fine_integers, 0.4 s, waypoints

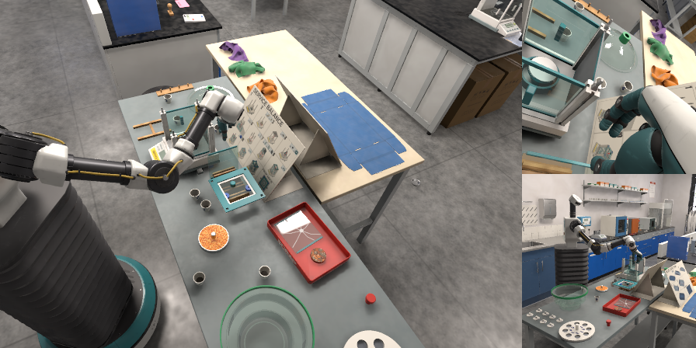R 516 -520 227, -2 0 -100, 90 43 -2, 30, tips 15 24 125, 24 69 125, 6 69 125, -10 41 66, -22 39 60. Base. Camera -390 -821 1123, 64 10 -76, 22 -97 6
51622,-52013,22735,-16714,-26372,195,3009,1516,2421,12456,2358,6928,12513,642,6931,12545,-957,4053,6648,-2155,3925,5997,0,0,0

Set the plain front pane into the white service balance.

49826,-52222,19292,-13511,-28353,16,3037,1526,2391,12461,2358,7001,12546,641,6948,12551,-960,4053,6577,-2086,3879,5962,-2,-7,1
